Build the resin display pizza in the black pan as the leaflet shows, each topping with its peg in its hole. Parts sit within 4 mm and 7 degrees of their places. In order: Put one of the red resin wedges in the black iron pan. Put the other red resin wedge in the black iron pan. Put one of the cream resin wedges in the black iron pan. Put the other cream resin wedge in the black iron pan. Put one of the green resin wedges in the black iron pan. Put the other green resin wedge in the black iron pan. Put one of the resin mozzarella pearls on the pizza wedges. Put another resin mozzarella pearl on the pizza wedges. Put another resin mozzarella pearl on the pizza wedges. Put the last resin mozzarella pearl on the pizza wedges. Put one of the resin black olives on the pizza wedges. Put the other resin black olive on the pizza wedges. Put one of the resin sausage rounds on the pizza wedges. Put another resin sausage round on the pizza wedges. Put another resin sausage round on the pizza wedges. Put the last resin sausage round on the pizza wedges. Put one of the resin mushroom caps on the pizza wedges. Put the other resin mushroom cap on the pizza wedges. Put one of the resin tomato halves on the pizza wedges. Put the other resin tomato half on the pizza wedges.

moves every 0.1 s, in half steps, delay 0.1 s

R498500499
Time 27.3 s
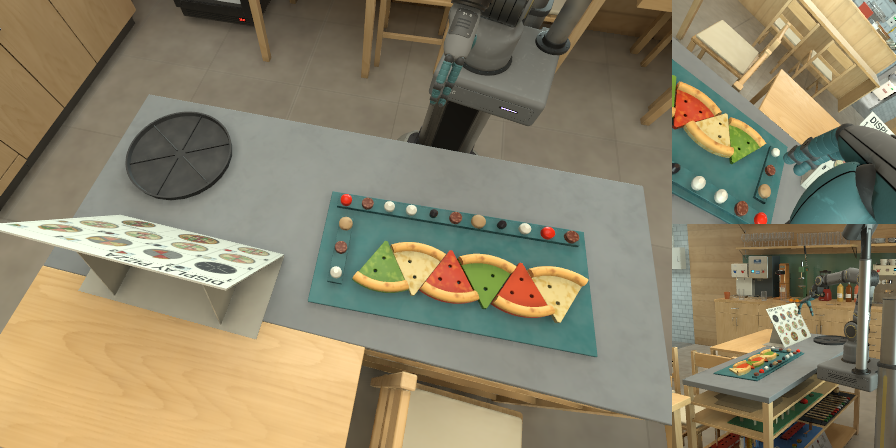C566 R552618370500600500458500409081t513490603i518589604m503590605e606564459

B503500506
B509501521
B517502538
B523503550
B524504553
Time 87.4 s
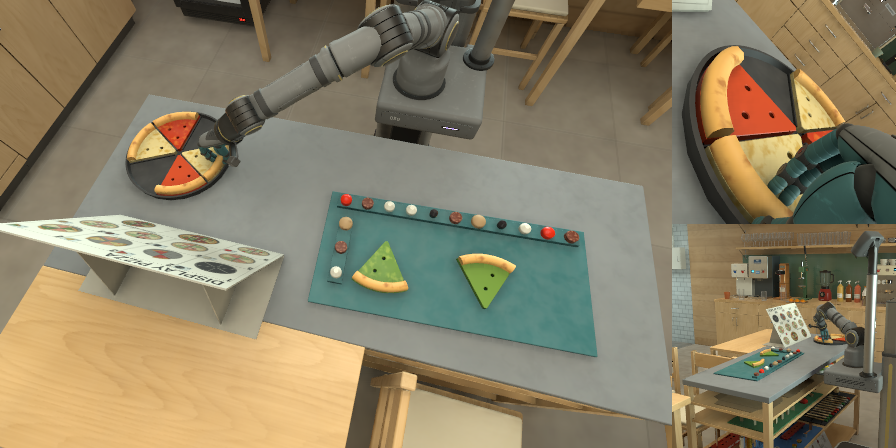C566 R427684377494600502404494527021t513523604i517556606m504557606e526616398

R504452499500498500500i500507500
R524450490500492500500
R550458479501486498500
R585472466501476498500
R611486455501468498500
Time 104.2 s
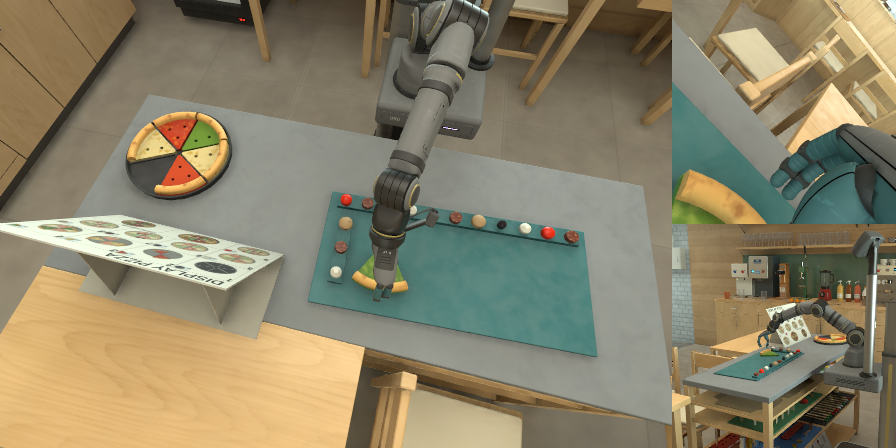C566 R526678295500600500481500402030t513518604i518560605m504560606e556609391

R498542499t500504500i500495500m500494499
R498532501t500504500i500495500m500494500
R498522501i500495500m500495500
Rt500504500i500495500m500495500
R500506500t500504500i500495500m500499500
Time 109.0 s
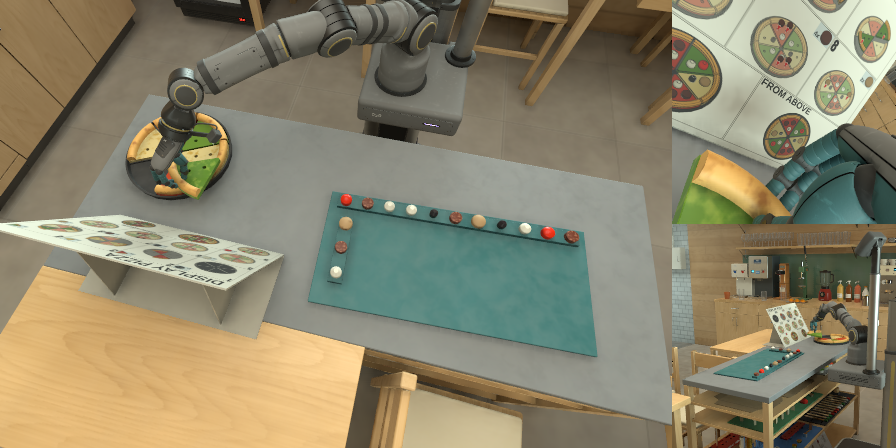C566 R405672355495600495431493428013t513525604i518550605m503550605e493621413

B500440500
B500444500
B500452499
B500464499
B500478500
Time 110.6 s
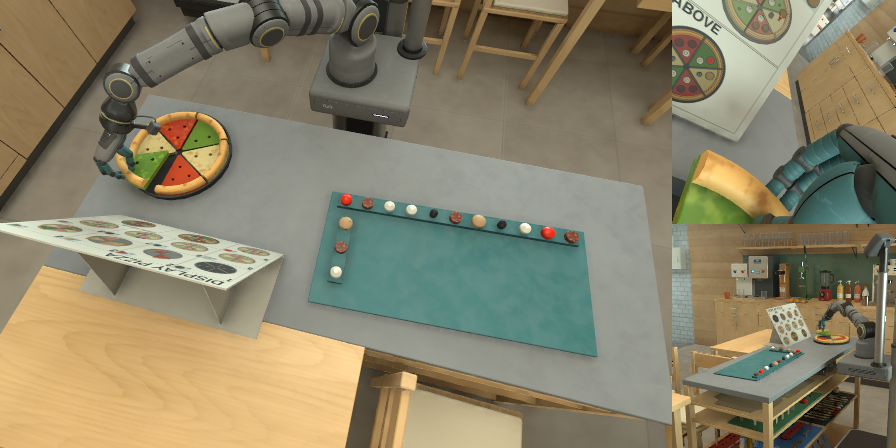C566 R376677362493600495431492428013t513525604i518550605m503550605e465622419

R505524504498500501500
R508520509500500500500
R511514512503500497500
R508512509507500492500
R503514503512500489500
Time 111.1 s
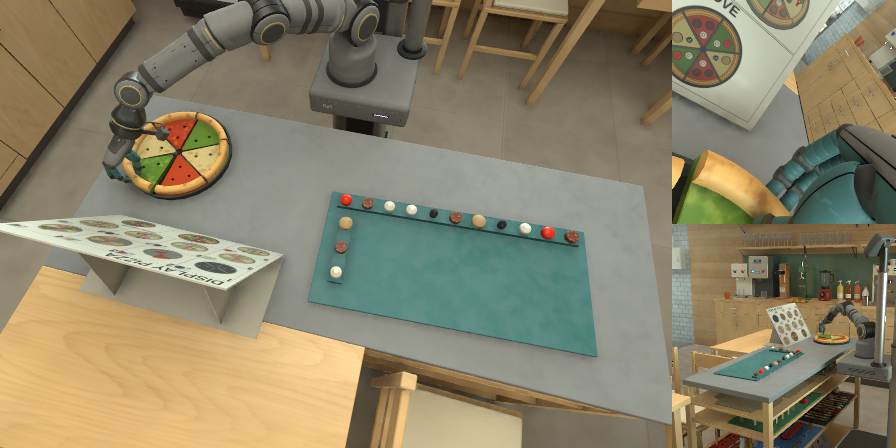C566 R377682363492600494432490428013t513525604i518550605m503550605e465620420

R500516500512500487500
R501516498512500489500
hold
hold
hold
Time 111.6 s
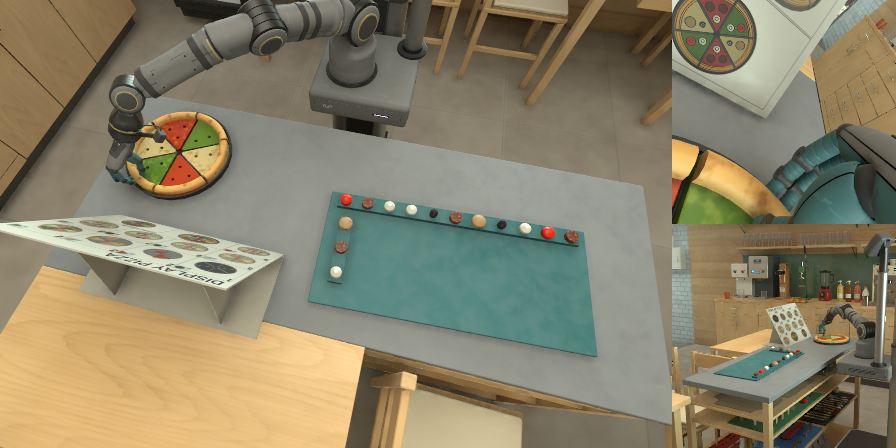C566 R377686364500600501431501427013t513525604i518550605m503550605e463627419

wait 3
R500500500
hold
hold
Rt501514496i499491497m501495498
Rt500505499i499497499m500498499
R499498502t500499500i500501500m500501500
Rt500499500i500501500
R499490502t500498500i501502500m500502500
R502480501t500498500i500502500m500503500
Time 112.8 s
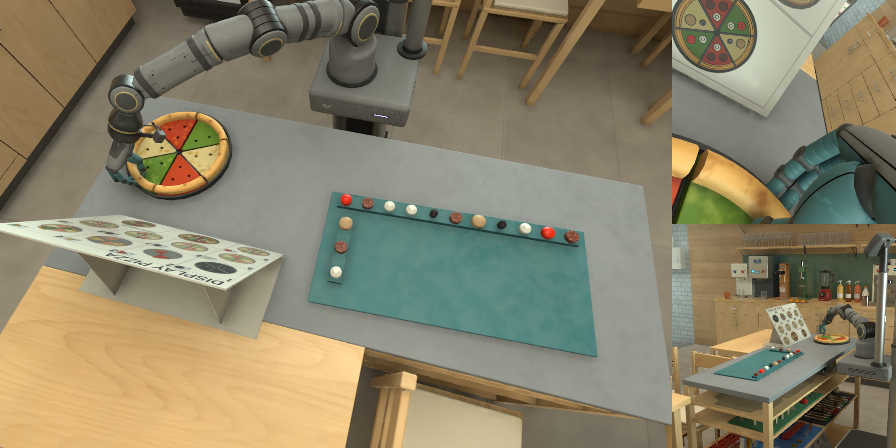C566 R377685364500600502431501427017t513522604i518552605m503552606e463627419

R502462499t500495500i500507500m500507500
R505452497t500490500i500512500m500512500
R523450492i500511500m500511500
R548454487t500495500
R583466474i499503500
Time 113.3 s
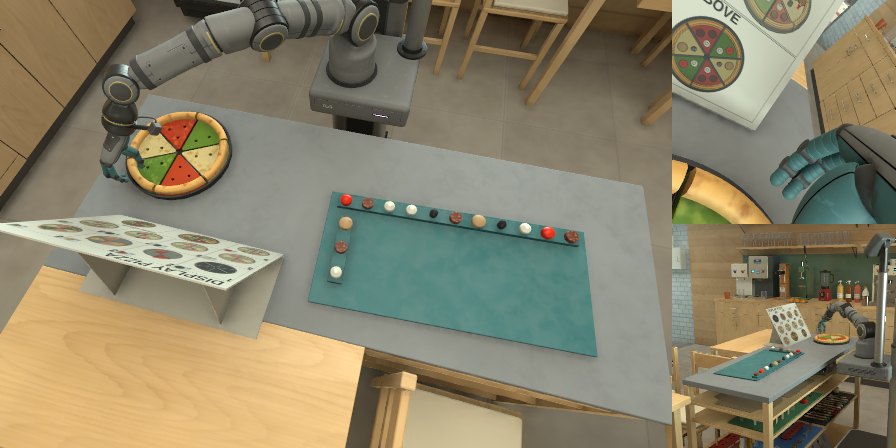C566 R379678364500600502431501427037t513514604i518564605m503564606e464624419

R608478465
R625488455
R630492452
R631494450
R630494448
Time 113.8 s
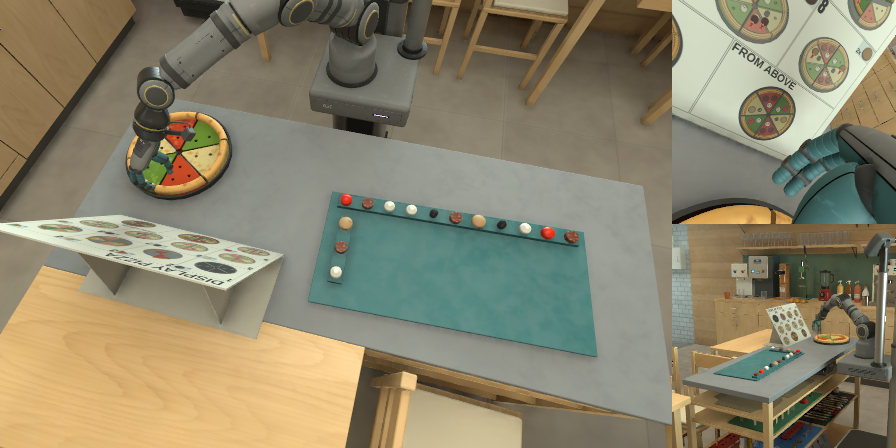C566 R402674355499600501431501427040t513513604i518565605m503565606e480607416

R628496447e587468486
R628496445
R627496443
R627496443498502499500
R625498441
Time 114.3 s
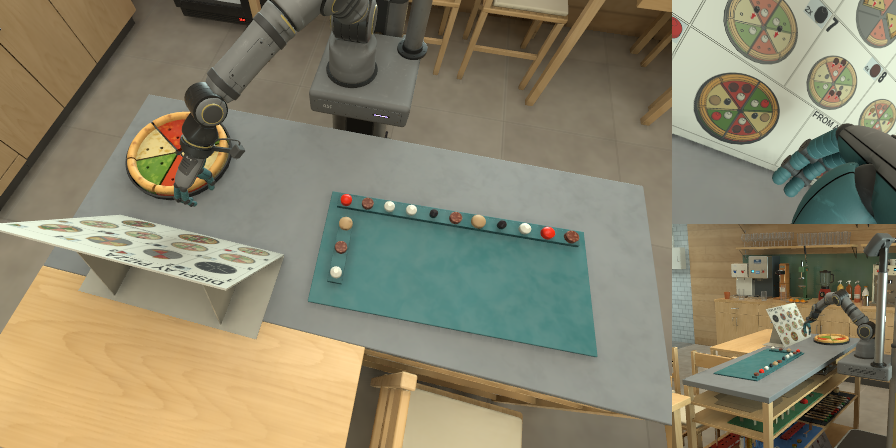C566 R428673344500600502431501427040t513513604i518565605m503565606e498599413

R625500441
R626500439
R626502439
R624500438
R623502436
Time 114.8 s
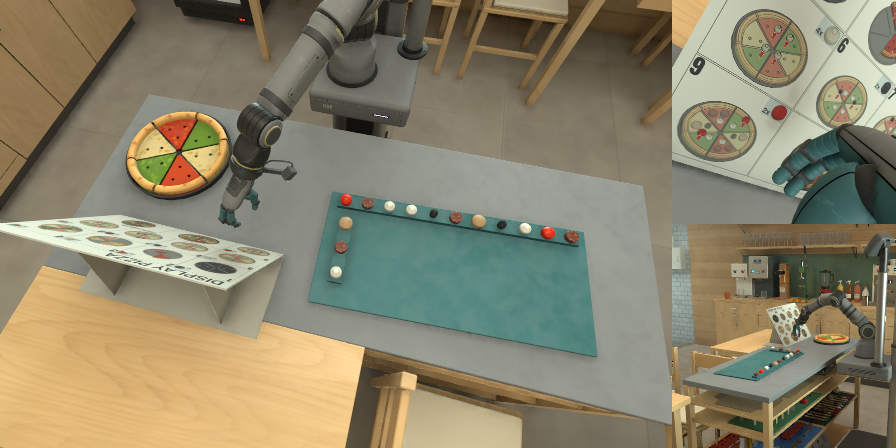C566 R455673331500600501431500428040t513513604i518565605m503565606e514599410

R623502436
R621504433
R621504433
R619506433498500499500
R619508433e548556477
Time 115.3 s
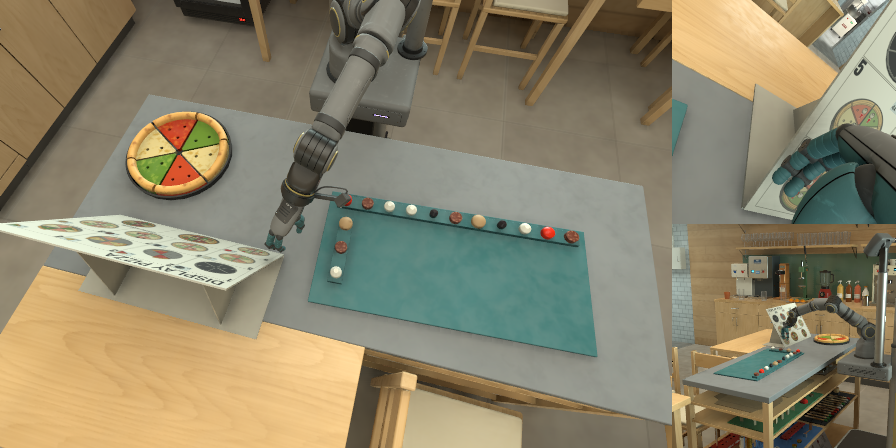C566 R480674317500600501431500428040t513513604i518565605m503565606e527606406

R615510433
R598516441
R575520451
R544518469
hold
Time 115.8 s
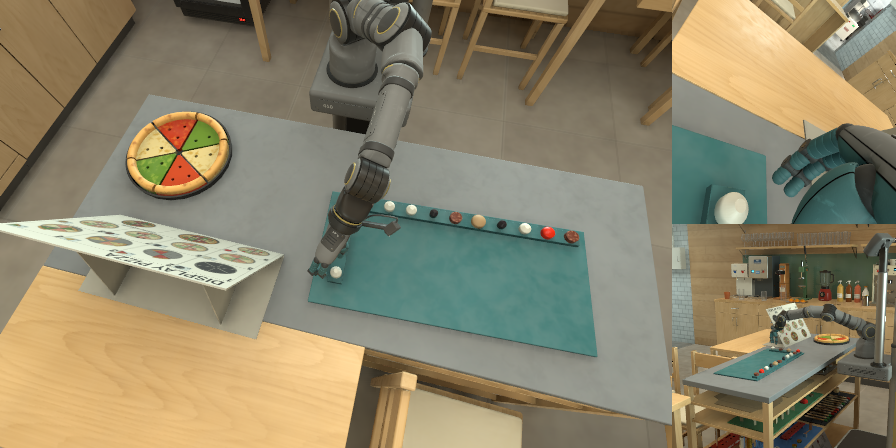C566 R501677304500600500431500428040t513513604i518565605m503565606e534618401

hold
hold
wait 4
R496498501
hold
hold
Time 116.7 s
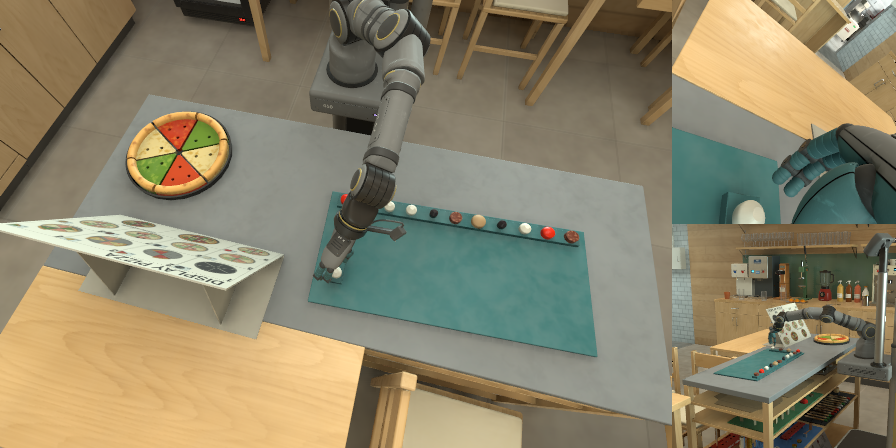C566 R502678303500600500431500428040t513513604i518565605m503565606e534620400

hold
R498514501t500504500i500497500m500497500
R498526501t500506500i500495500m500494500
R498534501i500495500
R498532499t500505500i500495500m500494500
R500526500t500504500i500495500m500494500
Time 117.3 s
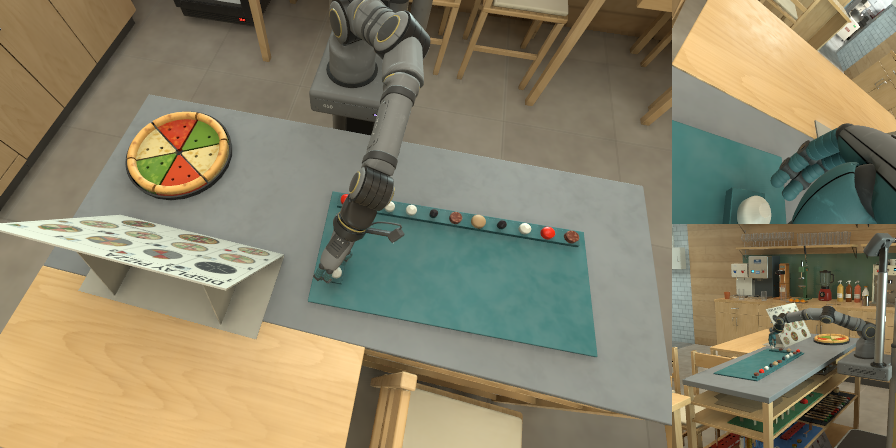C566 R502681303500600500431500428031t513518604i517561605m503561606e534621399

R500520500t500504500i500495500m500494500
Rt500504500i500495500m500494500
Rt500504500i500495500m500494500
Rt499500500i500499500m500499500
Rt500505499i500497499m500499499
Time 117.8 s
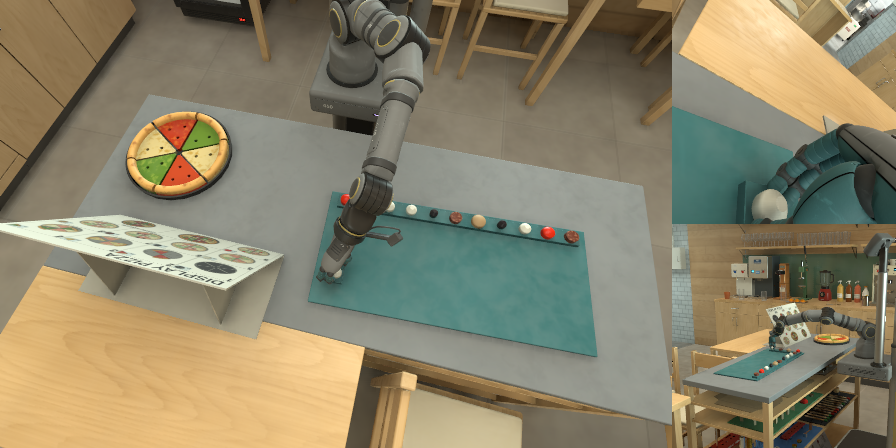C566 R502685303500600500431500428020t513522605i518555606m503553606e535623399

Rt500510497i500494498m500498498
Rt501514496i500492497m500496498
R498494501
R498482501i499491498m501495499
R493464504
R485450510m501495498
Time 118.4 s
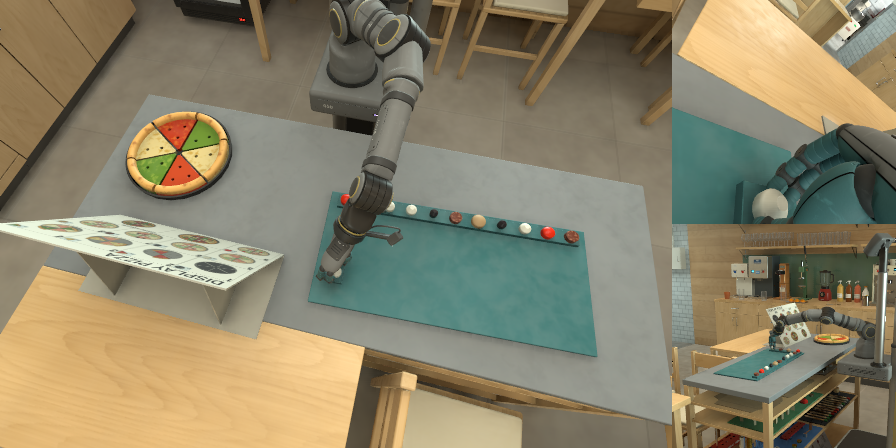C566 R502683303500600500431500428018t513523604i518554606m503553606e535622399

R461448526i500491497
R430458546
R404474564
R391486575
R388494578
